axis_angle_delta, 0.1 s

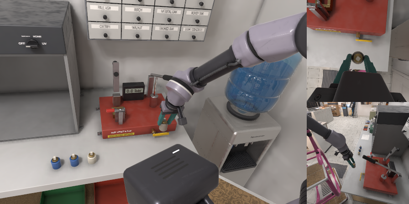R 379 430 185, 24 24 -94, 71 -71 0, 33. Camera -231 205 746, 73 35 -58, 50 -86 11

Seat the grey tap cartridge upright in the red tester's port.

position: -0.7 5.6 2.7; rotation: 0.43 -0.71 0.55 0.1; gripper: 2.3
